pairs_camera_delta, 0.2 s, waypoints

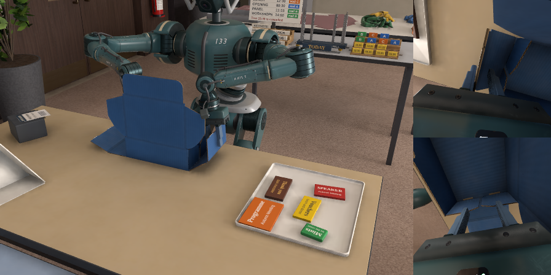R -255 -39 1473, 1 89 46, -40 43 -81, 60. L 28 16 1366, 14 92 37, -90 -3 44, 26. Base. Camera 709, -1 -89 -45

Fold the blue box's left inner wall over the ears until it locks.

R: position x=-1 y=+7 z=+5 rotation rx=+1.1 ry=+0.2 rz=-0.2 grip=+1 | L: position x=-4 y=-31 z=-15 rotation rx=+0.1 ry=+0.0 rz=-0.1 | base forward=+0 left=+0 turn_left=+0.0
